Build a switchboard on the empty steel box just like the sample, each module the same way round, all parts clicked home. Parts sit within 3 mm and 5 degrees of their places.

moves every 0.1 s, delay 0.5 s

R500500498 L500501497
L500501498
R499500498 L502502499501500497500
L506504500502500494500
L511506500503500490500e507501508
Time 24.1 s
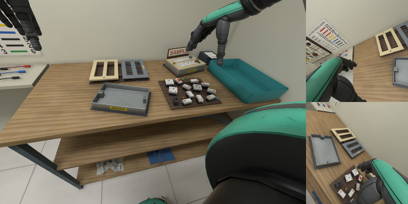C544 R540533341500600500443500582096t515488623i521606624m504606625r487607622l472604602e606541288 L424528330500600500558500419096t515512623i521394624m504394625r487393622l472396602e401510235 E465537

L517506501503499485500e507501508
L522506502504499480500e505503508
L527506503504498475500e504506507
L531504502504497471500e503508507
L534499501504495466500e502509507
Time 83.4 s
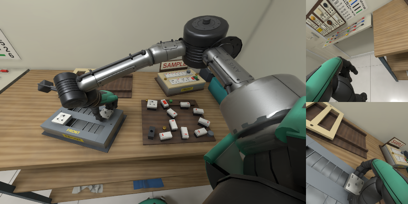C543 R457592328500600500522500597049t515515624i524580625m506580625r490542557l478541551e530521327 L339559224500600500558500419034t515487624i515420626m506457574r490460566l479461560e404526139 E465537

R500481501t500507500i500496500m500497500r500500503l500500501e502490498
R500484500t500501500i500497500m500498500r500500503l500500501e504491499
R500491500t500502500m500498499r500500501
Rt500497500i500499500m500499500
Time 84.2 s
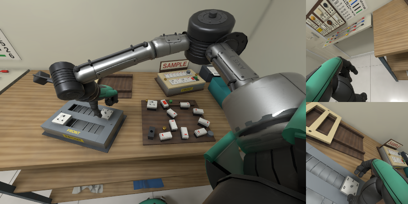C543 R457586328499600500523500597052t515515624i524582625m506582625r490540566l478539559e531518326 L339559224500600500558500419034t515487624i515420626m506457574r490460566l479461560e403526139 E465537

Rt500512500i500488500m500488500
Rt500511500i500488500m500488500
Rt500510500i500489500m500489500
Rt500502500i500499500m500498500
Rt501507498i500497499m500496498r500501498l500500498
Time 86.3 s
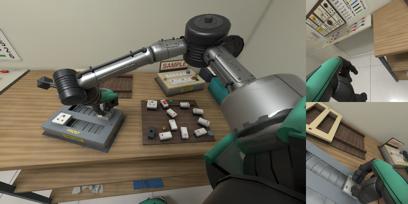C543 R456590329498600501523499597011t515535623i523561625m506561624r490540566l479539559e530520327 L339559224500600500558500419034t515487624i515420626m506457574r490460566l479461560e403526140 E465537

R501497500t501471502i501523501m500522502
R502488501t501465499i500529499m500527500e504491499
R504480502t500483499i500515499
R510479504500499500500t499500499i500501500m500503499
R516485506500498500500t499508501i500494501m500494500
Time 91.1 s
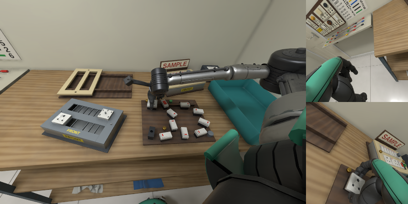C543 R504596352499600501508500600041t515519624i524575626m506576625r490540561l479540555e587529316 L339559224500600500558500419034t515487624i515420626m506457574r490460566l479461560e404526139 E465537

R479491489
R473496486500502500500t501511498r499501499l500501499
R465498482500503500500
R458498478500503500500e451482518
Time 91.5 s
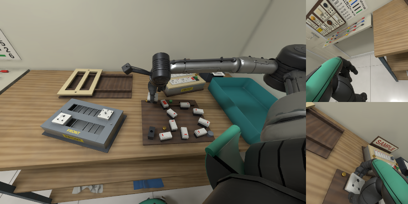C543 R504585351499600501508499600040t515519624i524575625m506575625r490540559l479540553e587527315 L339559224500600500558500419034t515487624i515420626m506457574r490460566l479461560e403526139 E465537

R453497476500503500500r500501499e446482516
R452497475500503500500e444485512
R452498474499503500500e441489507
R452497474499503501500
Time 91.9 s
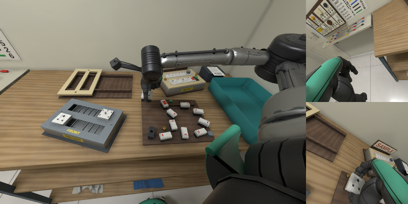C543 R496581347499600501510499600040t515519624i524575625m506575625r490541557l478541552e579523320 L339559224500600500558500419034t515487624i515420626m506457574r490460566l479461560e403526139 E465537

R452498475500503501500
R451497475500503501500
R453497475500502500500e445498490
R456497477500502500500e451497487
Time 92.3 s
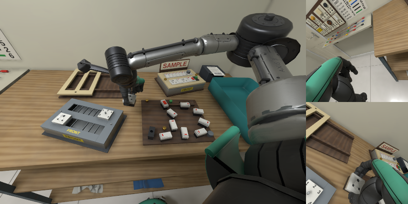C543 R475580336499600501515499599040t515519624i524575625m506575625r490542556l478542551e551515326 L339559224500600500558500419034t515487624i515420626m506457574r490460566l479461560e404526139 E465537

R463498480500502501500
R471500484500502501500
R478502489
R483507492t502510499m500495499
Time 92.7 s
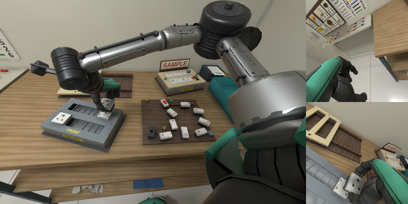C544 R457579327499600500519500598040t515519624i524575625m506575625r490542556l478542551e533514326 L339559224500600500558500419034t515487624i515420626m506457574r490460566l479461560e404526139 E465537

R488512494500500500500
R493513497
R498511499
hold
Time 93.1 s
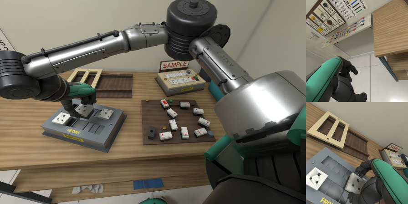C543 R442578318499600500522500598040t515519624i524575625m506575625r490542556l478542551e516514321 L339559224500600500558500419034t515487624i515420626m506457574r490460566l479461560e404526139 E465537

hold
R500499500
hold
R499501500
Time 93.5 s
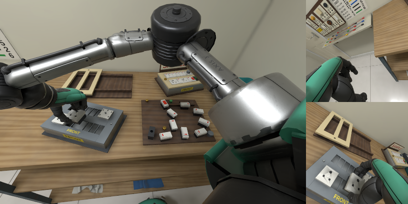C543 R436583316499600500522500597040t516519624i524575625m506575625r490542556l478542551e509517318 L339559224500600500558500419034t515487624i515420626m506457574r490460566l479461560e404526139 E465537

R499502499
R499505498500501499500
R500509499
R500512499
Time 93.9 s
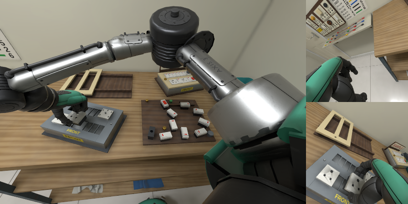C543 R436584316499600500522500597040t516519624i524575625m506575625r490542556l478542551e509518318 L339559224500600500558500419034t515487624i515420626m506457574r490460566l479461560e404526139 E465537

R501512500
R501511500
R501511500
R500509500e498501499
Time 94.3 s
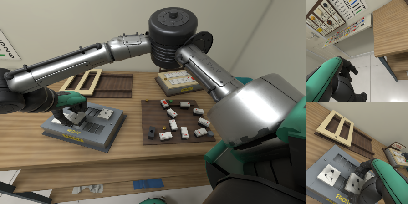C543 R435585316499600500523500597040t516519624i524575625m506575625r490542556l478542551e508518318 L339559224500600500558500419034t515487624i515420626m506457574r490460566l479461560e404526139 E465537

hold
hold
hold
hold
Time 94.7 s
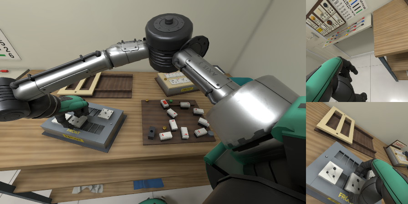C543 R436591315500600500523500597040t516519624i524575625m506575625r490542556l478542551e507522318 L339559224500600500558500419034t515487624i515420626m506457574r490460566l479461560e404526139 E465537

Rt500505499i500497500m500498500
Rt500501500i500500501m500499500
Rt500499500i500501500m500501500
Rt500498500i500502500m500502500
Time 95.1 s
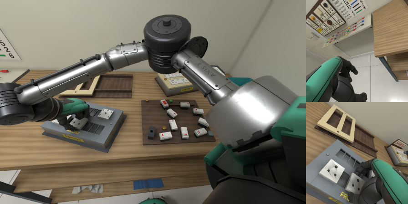C543 R436592315500600500523500597041t515519624i524575625m506575625r490542556l478542551e507521318 L339559224500600500558500419034t515487624i515420626m506457574r490460566l479461560e404526139 E465537

Rt500498500i500503500m500503500
Rt500497500i500503500m500503500
Rt500494500i500505500m500504500r500500503l501498502
Rt500494500i500505500r500499504l501498503
Rt500494500m500503500r500497504l500498506
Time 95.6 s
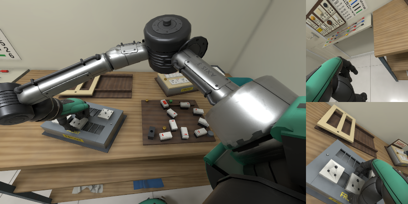C543 R436592316500600500523500597043t515518624i524576625m506576625r490542556l478542551e507521318 L339559224500600500558500419034t515487624i515420626m506457574r490460566l479461560e404526139 E465537

Rt500498500r500498505
R500492500t500501500m500502500r500499505l500499503
R500478500499500501500l501500502
R499473494497500501500i500499500m499500500r500500502l501500502
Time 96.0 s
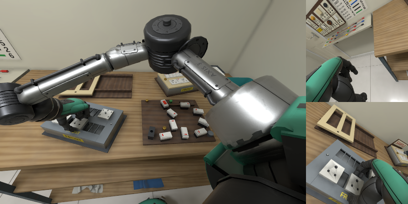C543 R436592316500600500523500597053t515513624i524581625m507580625r490542559l479540553e507521318 L339559224500600500558500419034t515487624i515420626m506457574r490460566l479461560e404526139 E465537

R496482481494500502500m500499500r500500502
R495496476494500502500
R496507483496500501500
R498511493
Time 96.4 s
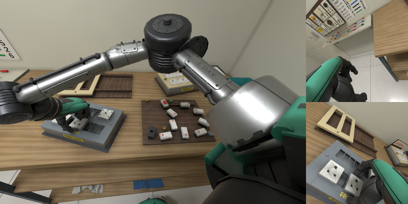C543 R436590315500600500523500597056t515511624i524582625m507582625r490540564l478539558e507521318 L339559224500600500558500419034t515487624i515420626m506457574r490460566l479461560e404526139 E465537

R500513499
R501513500
R500512500e497504499
R500512499e498502499
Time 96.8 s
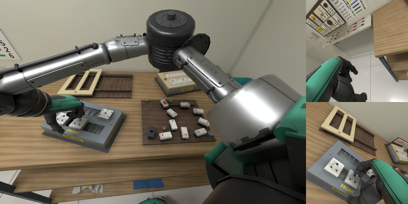C543 R434585308497600494523507597054t515512624i524582625m506582625r490540566l479539559e507519318 L339559224500600500558500419034t515487624i515420626m506457574r490460566l479461560e404526139 E465537

Ri500501500m500501501
hold
Ri500501501
Rm500502502
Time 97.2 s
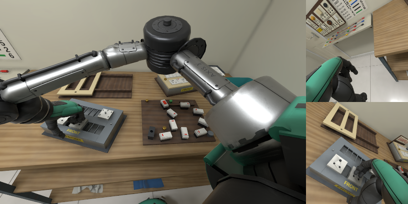C543 R434589308497600494523507597053t515512624i524581625m506581625r490540566l479539559e506522318 L339559224500600500558500419034t515487624i515420626m506457574r490460566l479461560e403526139 E465537

R500506499t500499500i500503501m500504502
R500498499i500504501
R502490500497499500500m500504502
R504482503498498500500
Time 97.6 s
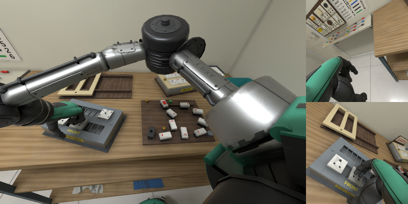C543 R433590308497600495523505597053t515512624i524580625m506580624r490540566l479539559e505521317 L339560224500600500558500419034t515487624i515420626m506457574r490460566l479461560e403526140 E465537

R509480505499496500500i500499500m500500499
R515485507499494500500m500498499
R522492511500492500500
R528498515500489500500e536494514
R535500520500486500500e546495515
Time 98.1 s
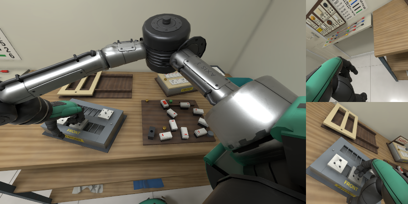C543 R434587308497600494522507597057t515511624i524584626m506584626r490540566l479539559e508519318 L339560224500600500558500419034t515487624i515420626m506457574r490460566l479461560e404526139 E465537

R543501523501483500500e559496515
R548501525501481500500e569500512
R550501526501480500500e575503507
R550500526501479500500e578507498
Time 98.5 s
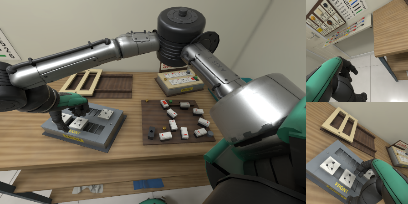C543 R439582311498600493515507599056t515511624i524583626m506583626r490540566l479539559e514517321 L339559224500600500558500419034t515487624i515420626m506457574r490460566l479461560e404526140 E465537

R550501525500479500500e579513490
R550501525500480500500e578518482
R551501524501480500500e576523474
R551501521501480500500e571525466
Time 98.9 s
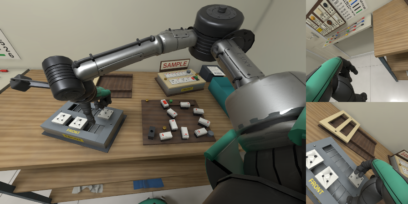C543 R459582321499600494488506599056t515511624i524583626m506583626r490540566l479539559e545516327 L339559224500600500558500419034t515487624i515420626m506457574r490460566l479461560e404526139 E465537

R551501518501480500500
R551501515501480500500
R552501513501479501500
R553501510501479501500
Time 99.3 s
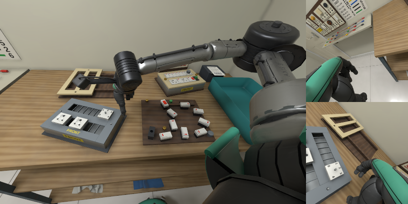C543 R477583330501600494463505593056t515511624i524583626m506583626r490540566l479539559e570521323 L339559224500600500558500419034t515487624i515420626m506457574r490460566l479461560e404526139 E465537

R553501508501480501500
R553501506501480500500e522525452
R553501504500479500500e515523458
R553501503500479500500e510519464
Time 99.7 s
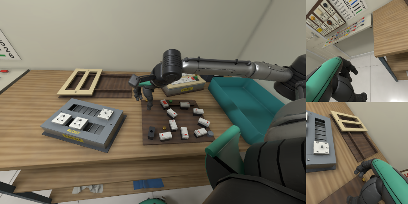C543 R498583338502600497438504579056t515511624i524583626m506583626r490540566l479539559e597532307 L339559224500600500558500419034t515487624i515420626m506457574r490460566l479461560e403526139 E465537

R553501503500479500500e506513472
R552501504500479500500e503512480
R550500504500480501500
R544502503500483500500
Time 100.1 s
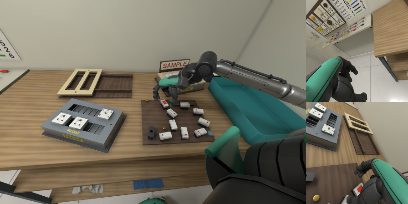C543 R522584342501600499416502555056t515511624i524583626m506583626r490540566l479539559e612546281 L339559224500600500558500419034t515487624i515420626m506457574r490460566l479461560e403526139 E465537

R535502502500486500500
R527506501500489499500
R520512501500492499500
R513516501499495499500e499504500
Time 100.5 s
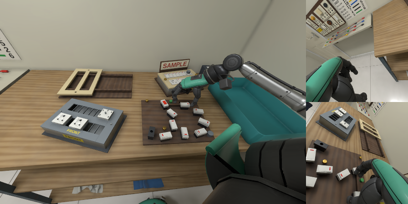C543 R541584343500600499405500532056t515511624i524583626m506583626r490540566l479539559e614550272 L339559224500600500558500419034t515487624i515420626m506457574r490460566l479461560e404526139 E465537

R506517501
R502512501500499500500
R500506499
R500501499
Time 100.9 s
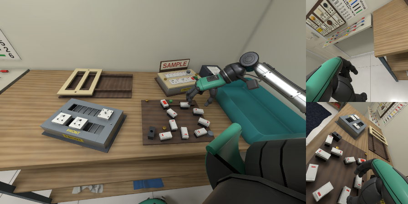C543 R556585344499600500401499512056t515511624i524583626m506583626r490540566l479539559e614551269 L339559224500600500558500419034t515487624i515420626m506457574r490460566l479461560e403526139 E465537

R500500500
hold
R500504500500501499500
R500511500
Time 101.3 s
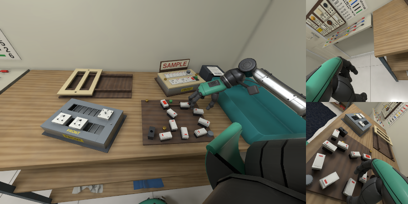C543 R560592344499600499400499507056t515511624i524583626m506583626r490540566l479539559e614553269 L339559224500600500558500419034t515487624i515420626m506457574r490460566l479461560e403526139 E465537

R500515499500501499500
R501514500
R500509500
R500505500
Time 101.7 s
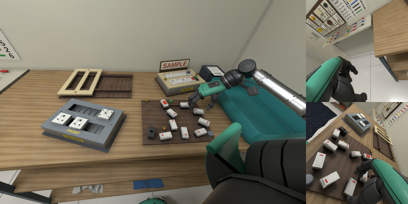C543 R560593344500600500400500507056t515511624i524583626m506583626r490540566l479539559e614553269 L339559224500600500558500419034t515487624i515420626m506457574r490460566l479461560e404526139 E465537

hold
hold
hold
Rt500506500i500495500m500494500
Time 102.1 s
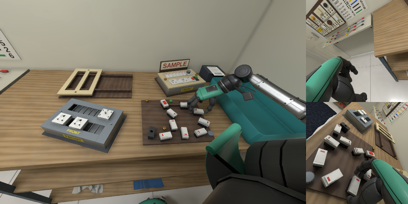C543 R560598344501600499400501508056t515511624i524583626m506583626r490540566l479539559e614552268 L339559224500600500558500419034t515487624i515420626m506457574r490460566l479461560e404526139 E465537

Rt500511500i500490500m500489500
R500500500t500504500i500499500m500498500r500500499
Rt500508499i500497499m500496499r500501498l500500498
Rt500511498i499496499m500495498r500500497
Rt501512498i499494499r500500497l501500497
R500495500i500494499m500493498r500500497
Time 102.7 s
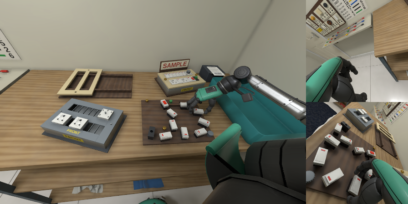C543 R560599344501600499400501508054t515512624i524582626m506581626r490540566l479539559e614553268 L339559224500600500558500419034t515487624i515420626m506457574r490460566l479461560e404526139 E465537

R500488500r500500497l501501498
R500479500r500500497l500500498
R500471500m500494499r500500497l500500498e500500502
R498469500500501500500e499501504
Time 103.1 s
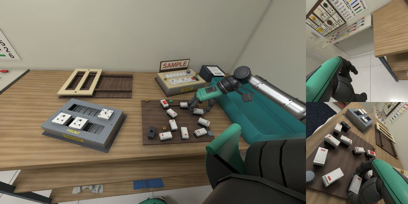C543 R560599344501600500400501508041t515520624i523576625m506576625r490540564l479539558e614553268 L339559224500600500558500419034t515487624i515420626m506457574r490460566l479461560e404526139 E465537

R494472501500502500500t500511498r500501497l500501498
R488479502500504500500
R482488503500506500500
R474494504500509500500r499501499l500501499
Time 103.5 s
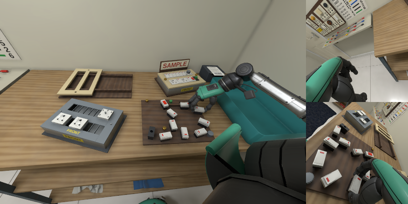C543 R560593344500600500400500508040t516520624i524576625m506575625r490540560l479540555e614552269 L339559224500600500558500419034t515487624i515420626m506457574r490460566l479461560e403526139 E465537

R466497506500512500500
R457498507500515500500
R449498508500517501500r500501499l500501499e496489522
R444498509501519501500e493488528
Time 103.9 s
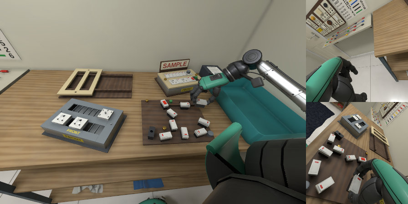C543 R557583344500600500401500511040t515520624i524576625m506575625r490541558l479540553e614551270 L339559224500600500558500419034t515487624i515420626m506457574r490460566l479461560e403526139 E465537

R443498509501520501500e490485533
R443498509501520501500
R443499508501520501500
R443498508501520501500
